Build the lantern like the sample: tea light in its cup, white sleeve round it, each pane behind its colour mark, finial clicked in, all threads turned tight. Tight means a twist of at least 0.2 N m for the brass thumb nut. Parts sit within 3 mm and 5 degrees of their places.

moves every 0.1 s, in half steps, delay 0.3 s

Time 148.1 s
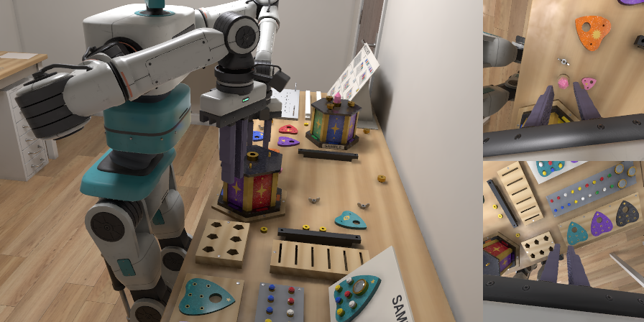C527 R500600429500600500438500422016e434556401 L519654562500600500594500535042e523549626

L500530500498500499469
L500514500
L500506500500500500500
hold
hold
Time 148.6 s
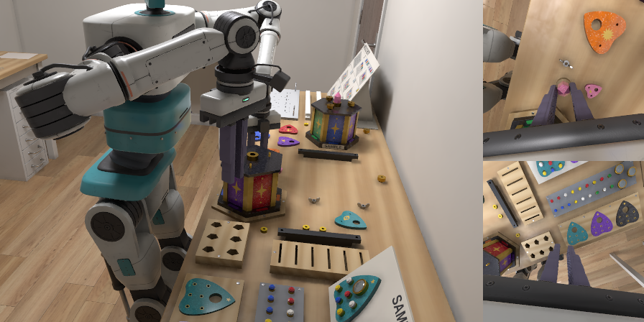C527 R500600429500600500438500422016e434556401 L519663562500600500593500537022e524557626

hold
L502482501
L502454501
L500418500
L498396499
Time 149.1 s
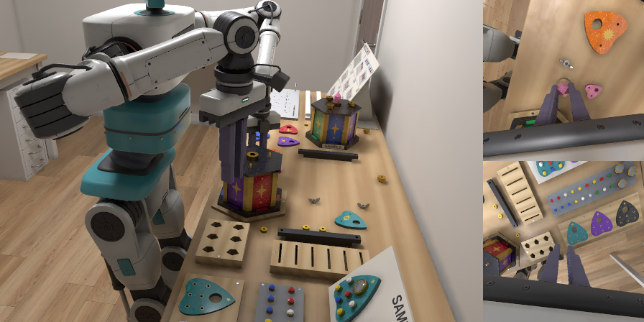C527 R500601429500600500438500422016e434556401 L519662562500600500593500537022e524556627

L497386495e475436515
L498390485e479436500
L494408458
L492428429
L489452405
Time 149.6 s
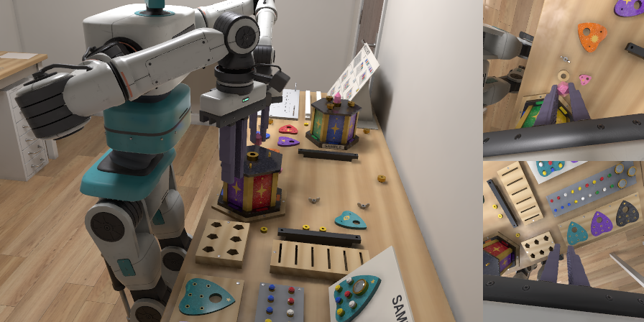C527 R500600429500600500438500422016e434556401 L519635561500600500593500537022e518541631

L488468388
L485476383e518482384
L484480385e508486388
L488492400
L490504422
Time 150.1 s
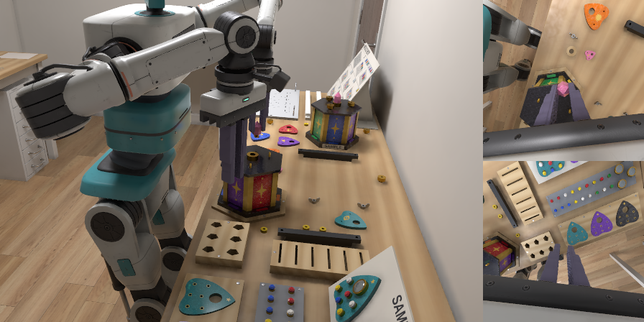C527 R500600429500600500438500422016e434556401 L516622535499600501593500537022e523533606

L495516455
L499522481
L501518496498498499500
hold
hold
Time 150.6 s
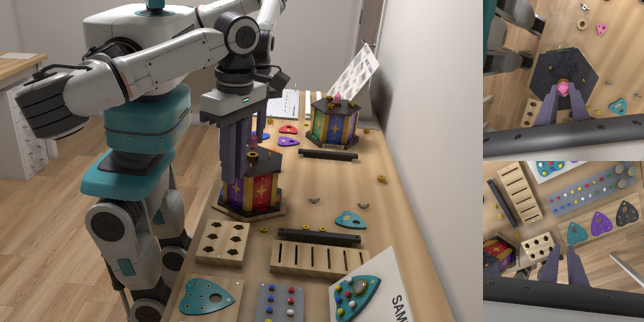C527 R500600429500600500438500422016e434556401 L513624518500600500593500537022e524535589

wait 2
L500504500
L500508500
L500510500
L500510500
L500512500
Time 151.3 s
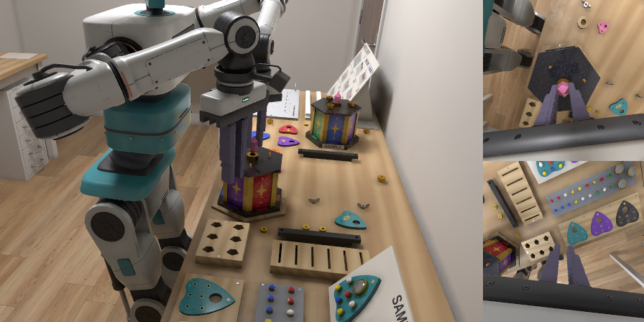C527 R500600429500600500438500422016e434556401 L513625518500600500592500538022e524536589

L500510500
hold
hold
hold
L500502500
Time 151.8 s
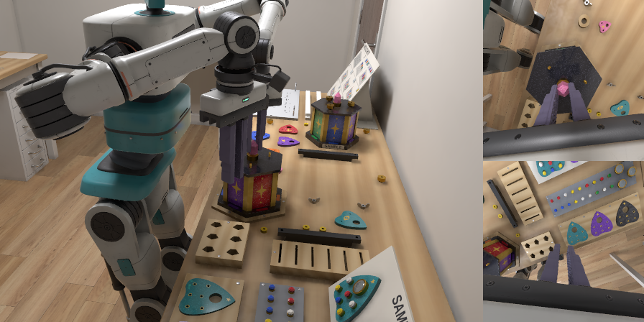C527 R500600429500600500438500422016e434556401 L513628518500600500593500538022e525537588

L500508500
L500514500
L500516500
L500522500
L499528502
L499532502
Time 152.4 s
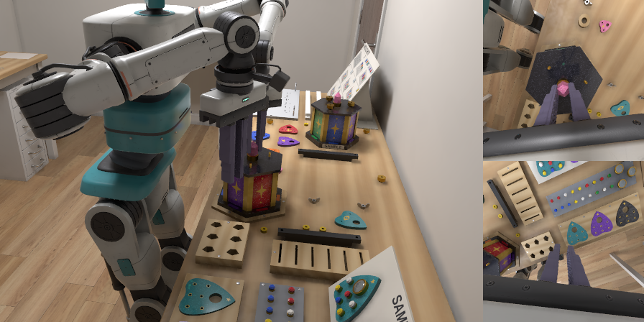C527 R500600429500600500438500422016e434556401 L513628518500600500592500538022e525537588

L499534502
L499538502
hold
hold
L499540502
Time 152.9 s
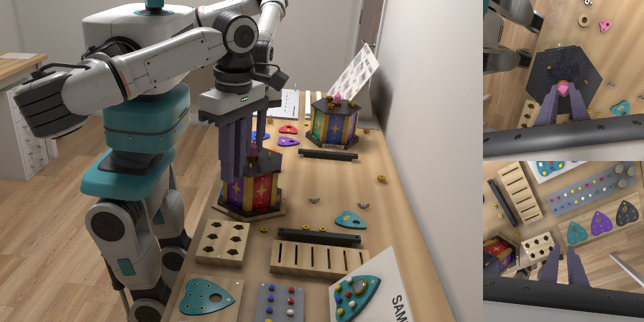C527 R499600429500600500438500422016e434556401 L513629517500600500592500538022e525537588

hold
hold
L499538502
hold
hold
L499526502
L499514502
L499512502
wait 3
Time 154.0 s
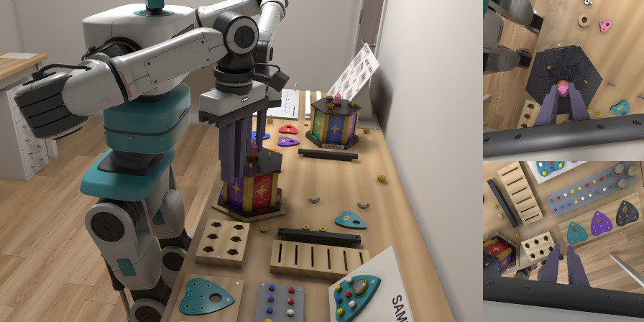C527 R500600429500600500438500422016e434556401 L513629517500600500592500538022e525537588

hold
L500500500500500500500
hold
hold
hold
L500500500500500500514
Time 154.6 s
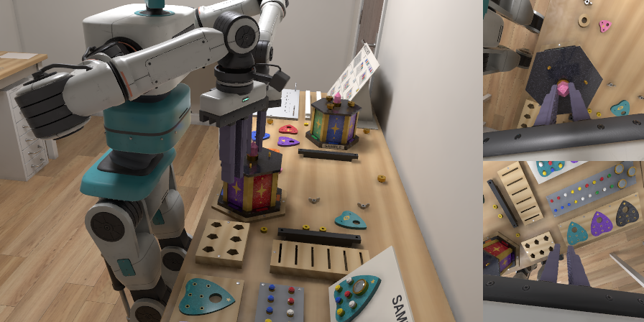C527 R500600429500600500438500422016e434556401 L513629517500600500592500538022e525537588

hold
hold
hold
hold
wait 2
L500488500
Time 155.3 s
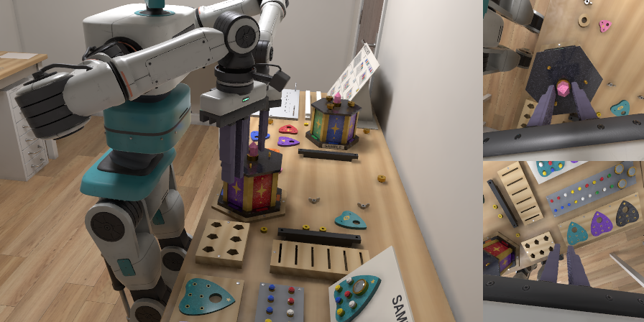C527 R500600429500600500438500422016e434556401 L513629517500600500592500538036e525537588

L499468502
L499450502
L499442502
L502454515502496501500
L508476538502488501500
L511502568499478502500
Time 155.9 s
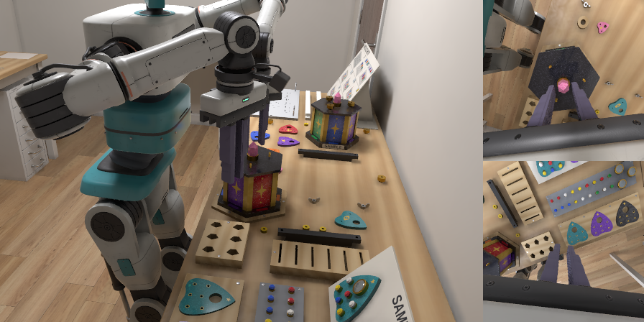C527 R500600429500600500438500422016e434556401 L513621518500600500592500538036e523533590

L515522596499470502500
L519532612500464500500
L518534616502462501500e481506607
L518536616502462501500
L518536616502462501500
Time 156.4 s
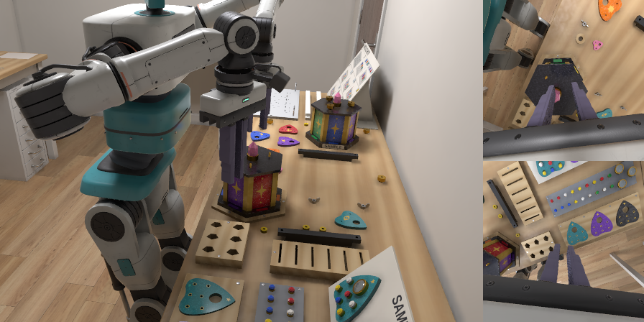C527 R500600429500600500438500422016e434556401 L516619535500600499584501555036e522532611

L518536616502462501500
L520536616502462501500
L520536616502462499500e439534601
L520536616502462499503e431552598
L518536616502462501500e424574594
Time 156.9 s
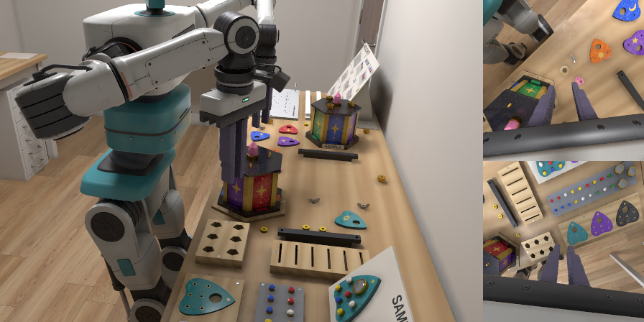C527 R500600429500600500438500422016e434556401 L521629566499600499559501581036e512540641

L519538618502462501500e414576585
L521538619502462499500
L521536619502462499500
L521534619502462501500
L519536618502462501500
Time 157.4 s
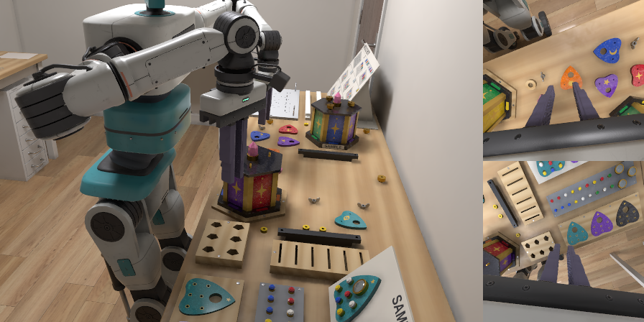C527 R500600429500600500438500422016e434556401 L526639598499600499526501596039e489557665

L519536618502462501500
L521536619502462499500
L520536616502462499500
L520536616502462501500
L520534615502464501500
